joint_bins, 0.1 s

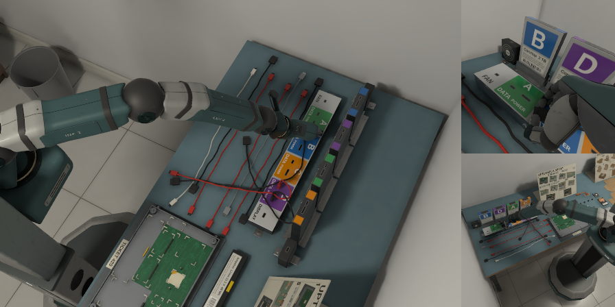R joints 53 83 53 5 38, 541 -574 32, 38 12 -92, 13 -99 -7, 8, tips 19 31 105, 18 64 108, 6 45 63. Torso joints 768. Base. Camera -211 -755 1431, 39 23 -89, 38 -92 -7

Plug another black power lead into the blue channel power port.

128 128 128 128 128 26 128 126 129 128 130 128 128 128 128 128 128 128 128
